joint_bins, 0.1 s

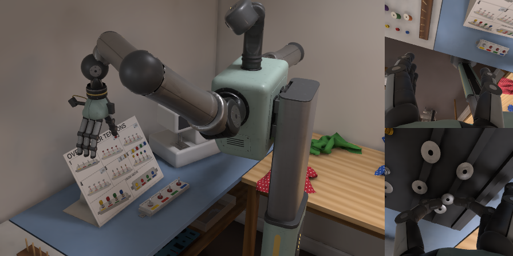R joints 79 101 -125 78 -45 10 -129, 192 -727 16, 0 -1 -100, -94 -33 0, 19, tips 0 -21 129, 23 102 130, 0 16 131, -23 102 129. L joints 161 53 -140 121 -83 37 -128, 410 338 428, 0 0 -100, 0 -100 0, 126, tips 0 76 145, 23 -74 147, 0 -74 147, -23 -74 147. Torso joints 811. Base. Camera -312 1330 1047, 35 -83 -43, -92 -40 2

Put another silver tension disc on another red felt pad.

128 129 129 129 127 127 127 6 128 128 128 128 128 128 128 128 128 128 125 130 128 128 128 128 128 128 128 255 128 128 128 128 128 128 128 128 128 128 128 128 128 128 128 128
